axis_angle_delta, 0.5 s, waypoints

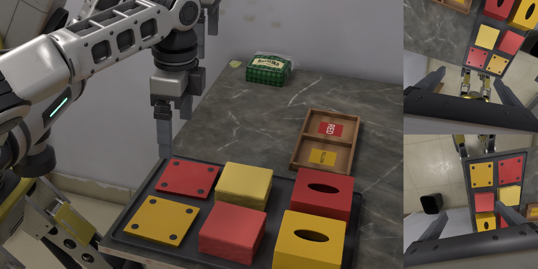R 387 -114 281, 0 0 -100, 0 100 0, 110. L 373 153 328, 0 0 -100, 0 -100 0, 110. Base. Camera 601 -838 756, -19 82 -54, 97 24 1

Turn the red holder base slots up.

right position: 0.0 0.0 0.0
left position: 0.0 0.0 0.0
base: 1.0 0.0 -0.3
